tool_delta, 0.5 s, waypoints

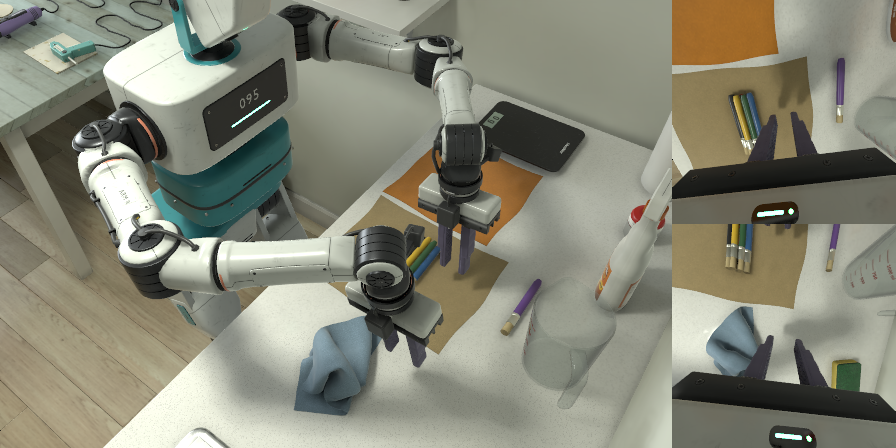R 85 834 500, 18 98 8, 78 -9 -61, 39. L 192 869 699, 6 99 -8, 80 -10 -60, 26. Base. Camera 1837, -2 74 68, 100 3 0

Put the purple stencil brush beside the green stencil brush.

R500500500 L527603521482496500503 B500500500
